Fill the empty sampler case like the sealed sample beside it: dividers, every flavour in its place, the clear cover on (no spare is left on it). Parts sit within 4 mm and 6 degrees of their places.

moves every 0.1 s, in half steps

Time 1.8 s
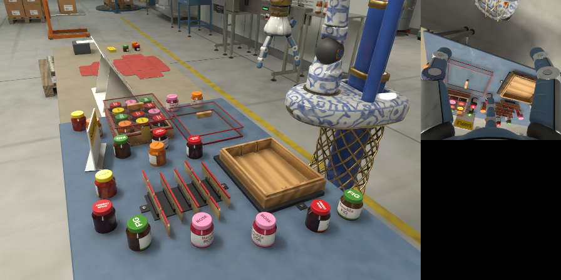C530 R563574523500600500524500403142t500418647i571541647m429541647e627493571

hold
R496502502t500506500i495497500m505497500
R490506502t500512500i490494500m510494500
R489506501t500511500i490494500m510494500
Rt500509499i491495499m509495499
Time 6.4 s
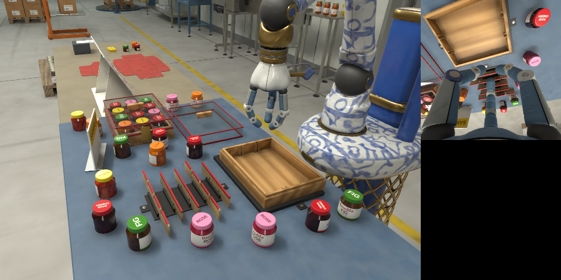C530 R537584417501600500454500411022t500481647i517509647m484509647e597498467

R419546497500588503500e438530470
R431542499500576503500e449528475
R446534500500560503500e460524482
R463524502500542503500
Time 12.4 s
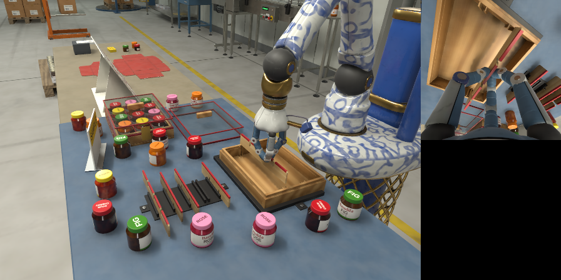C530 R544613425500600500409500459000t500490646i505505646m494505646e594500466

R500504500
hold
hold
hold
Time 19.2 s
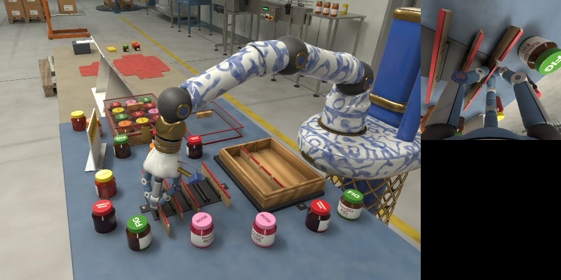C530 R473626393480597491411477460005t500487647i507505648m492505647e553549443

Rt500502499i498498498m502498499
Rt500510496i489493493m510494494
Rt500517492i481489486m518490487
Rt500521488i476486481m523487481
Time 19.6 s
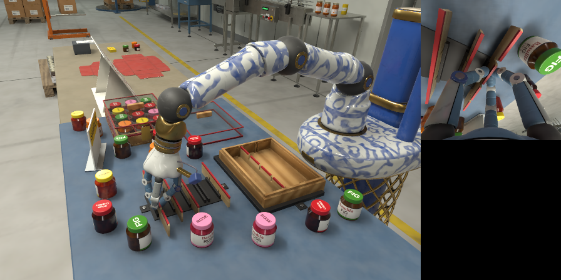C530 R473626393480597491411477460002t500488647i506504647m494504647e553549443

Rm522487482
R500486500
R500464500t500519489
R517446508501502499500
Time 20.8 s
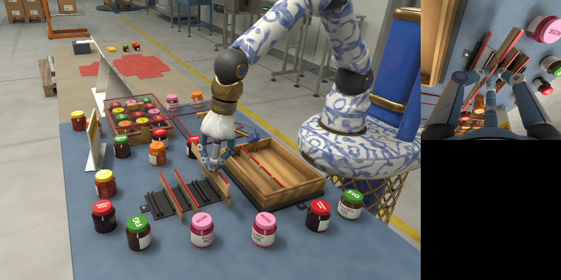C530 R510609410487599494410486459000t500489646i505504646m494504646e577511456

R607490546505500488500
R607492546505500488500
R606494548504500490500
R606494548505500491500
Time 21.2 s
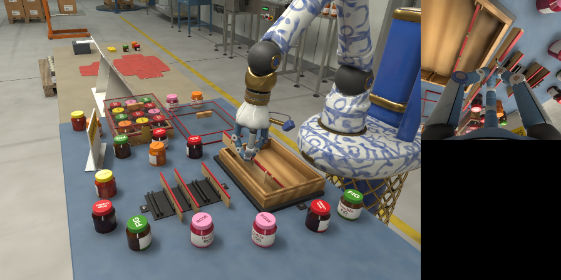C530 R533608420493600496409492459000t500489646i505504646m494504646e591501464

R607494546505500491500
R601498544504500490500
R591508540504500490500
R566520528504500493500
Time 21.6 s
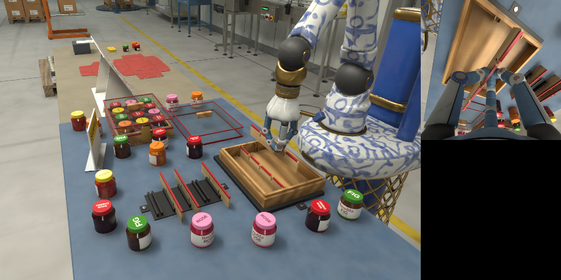C530 R554608430498600499409498459000t500489646i505504646m494504646e604495473

R532530513
R507530504
R500520500
R500510500
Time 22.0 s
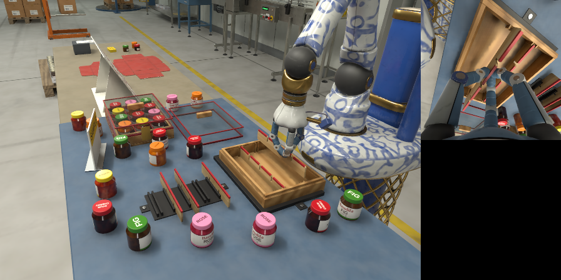C530 R558613431500600500409500459000t500489646i505504646m494504646e603496472

hold
hold
hold
R500500500503500508500
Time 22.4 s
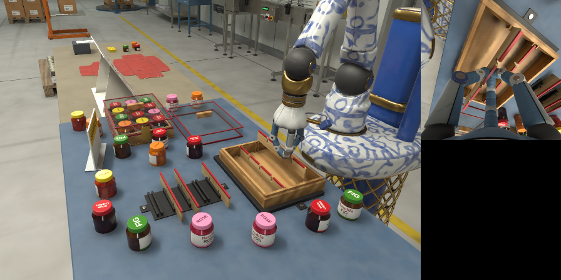C530 R558614431499600500409499459000t500489646i505504646m494504646e603496472

R500502500505498515500
R501504499502498513500
R500506500
R500508500
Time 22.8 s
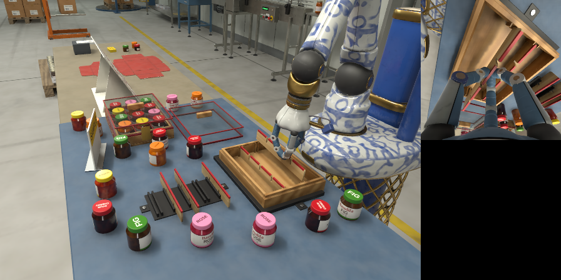C530 R558615431492600502410493458000t500489646i505504646m494504646e604496472

R500510500
R501508499
R501506499499500499500
R501506499496500499500
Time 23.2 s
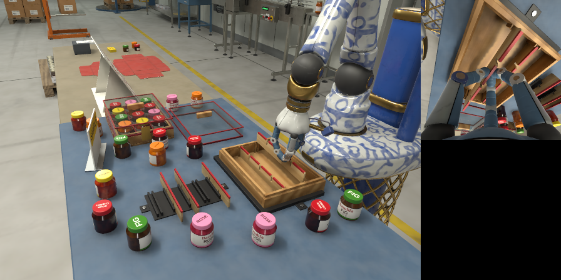C530 R558617431493600501410494458000t500489646i505504646m494504646e603496471

R500510500494500497500
R499518501
R499524501
R499528501
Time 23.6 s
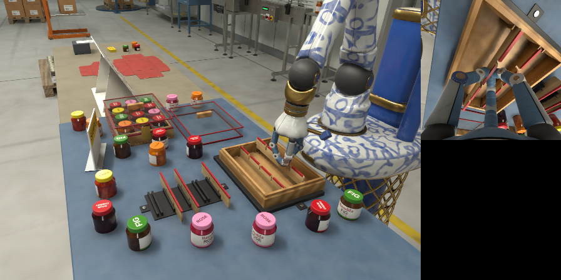C530 R558621431494600499409494458000t500489646i505504646m494504646e601497469

R501530501
R500522500
R500512500
R500504500497500500500
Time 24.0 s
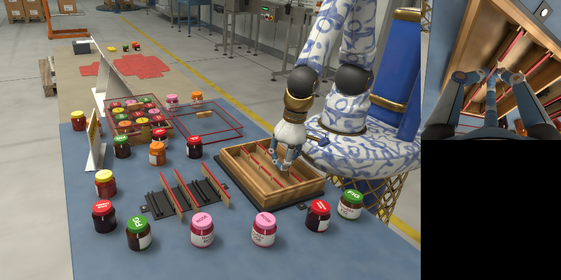C530 R558625431494600499409494458000t500489646i505504646m494504646e598498466

hold
R500500500500500500500
hold
hold
R499498501t500514492i483489487m517490488
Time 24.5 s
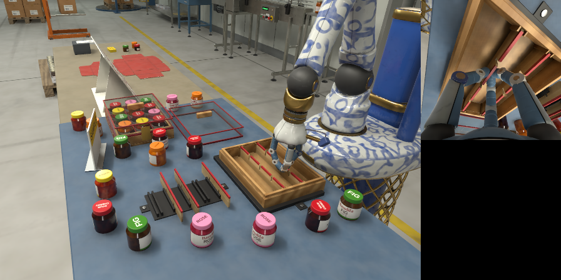C530 R558625431494600498409493458000t500489646i505504646m494504646e598498467

R499496501t500505498i494496497m506496497
R500492500t500499500i501500500m499500500
R500486500t500499500i501501500m499501500
R497466500t500499499i501501499m499501499
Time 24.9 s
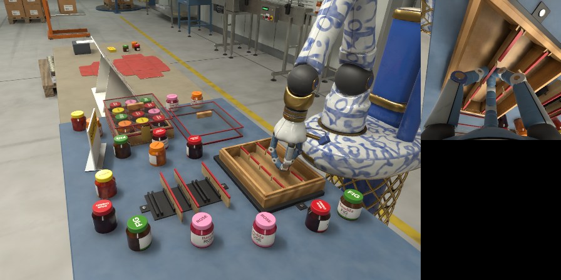C530 R558624431494600498409493458004t500487647i506505647m493505646e599498468

R487446496t500499499i502501499m499501499
R451442485501500499500t500495500i506503500m494503500
R411450476501500496500t500493499i509504500m492504500
R387470470t500494500m493504501
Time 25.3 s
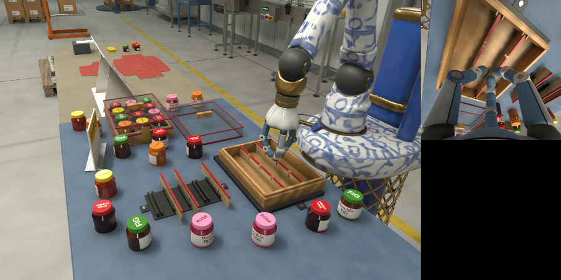C530 R548612428495600499409495458014t500482646i511507646m488507646e599497469

R382486469501502496500t500499500
R381498467501502496500m498501501
R378504467501500496500
R384510470m499500500
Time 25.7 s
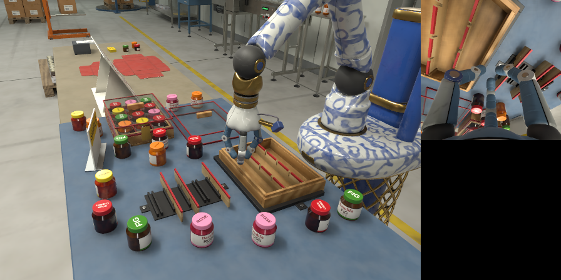C530 R523611421499600500409499459021t500481646i516509646m484509647e581507461

R395516472500500500500
R435530482500502500500
R477540493
R499530499
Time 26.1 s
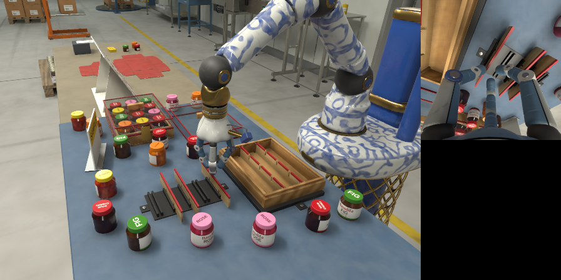C530 R508615417501600500409501459021t500481646i516509646m484509647e570517455

R501516501
R500508500
hold
hold
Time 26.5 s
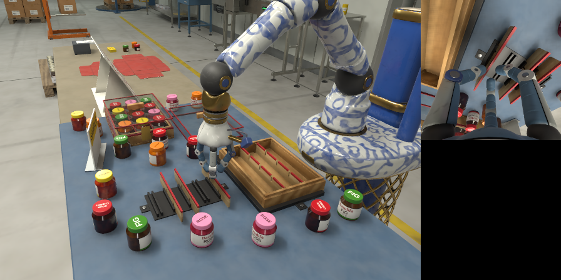C530 R508619417500600500409500459021t500481646i516509646m484509647e569518455

hold
R500514500
R499528499
R499532499
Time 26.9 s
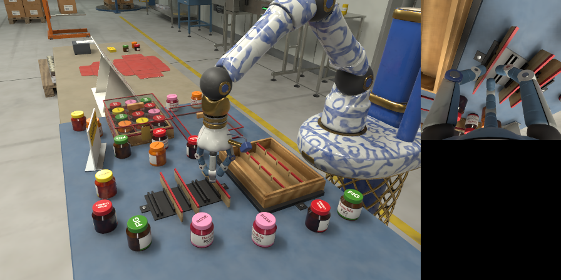C530 R508623417500600500409500459021t500481646i516509646m484509646e568519454

R500526500
R501518501
R500510500
hold
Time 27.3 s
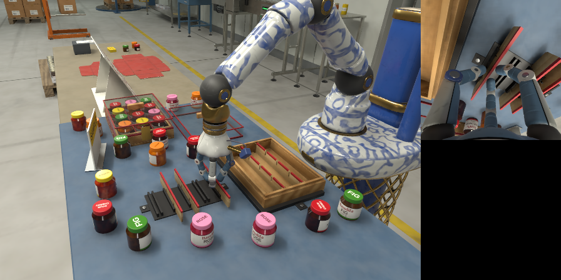C530 R508626417500600500409500459021t500481646i516509646m484509646e567520454

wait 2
Rt500505500i497498500m504498500
hold
Ri497498500m504498500
Rt500505500i496498500m504497500
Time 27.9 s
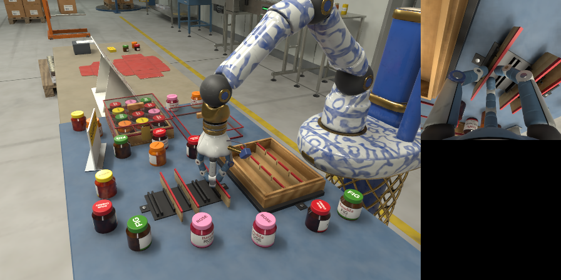C530 R508626417500600500409500459014t500486646i513508646m487508647e567520454

Rt500505500m504497500
Ri496498500m504497500
Rt500499500i496498500m501500500
Ri496497500
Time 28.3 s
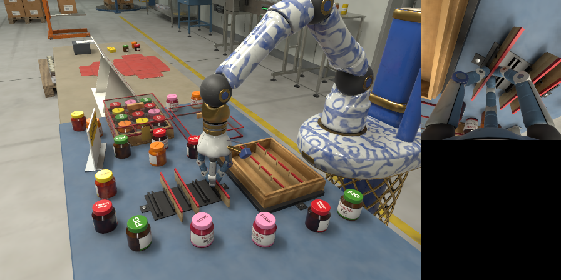C530 R508626417500600500409500459008t500489647i510507647m490506647e567520454

Ri496497500m499500499
Rt500502499i499499499m502499499
Rt500510495i492495494m510494494
Rt500517491i484490488m519489488
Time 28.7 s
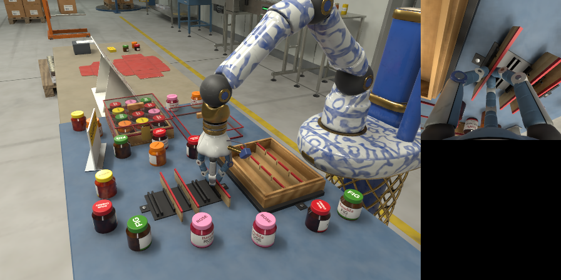C530 R508626417500600500409500459004t500488646i507505646m492505646e567520454

Rt500520489i479487484m522486484
R500500500i480487484
R500488500
R500466500
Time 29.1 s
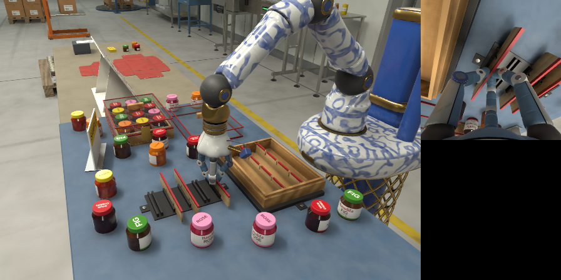C530 R508625417500600500409500459000t500490646i505504645m495504645e567520454

R509448508500486500500
R528440523500464500500
R544444538500446500500
R553458549501432499500
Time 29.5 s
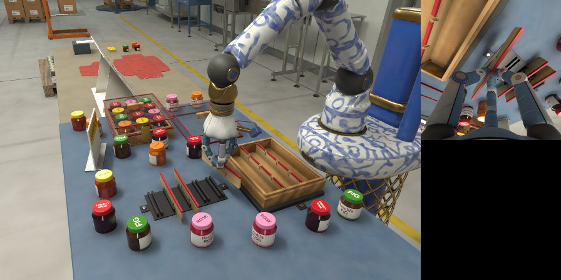C530 R513614421499600500420499439000t500490646i505504645m495504645e574512460

R560472552501424499500
R562482554500422497500
R562486554500420497500
R562488554501420499500
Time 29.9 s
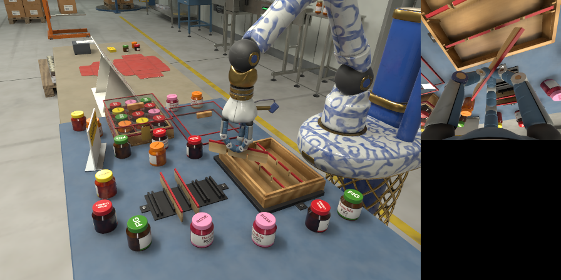C530 R526609433500600499466499406000t500490646i505504645m495504645e584503471

R560488552501422499500
R560490552501422499500
R556498548501428499500
R551506542501438499500
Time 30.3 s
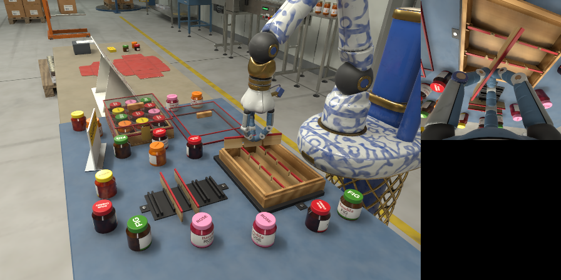C530 R539607444499600500522500402000t500490646i505504645m495504645e595497478

R535518530500456497500
R516528515500478497500
R502528504501494499500
R500520500
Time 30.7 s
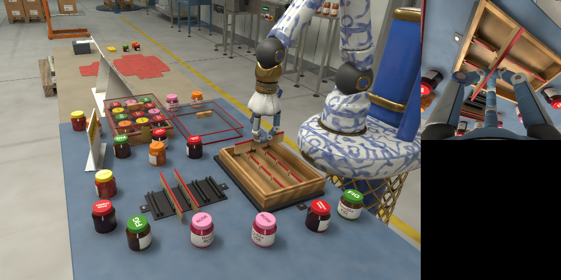C530 R543612448500600500542500409000t500490646i505504645m495504645e596496480

R500508500
hold
R499500499
hold
hold
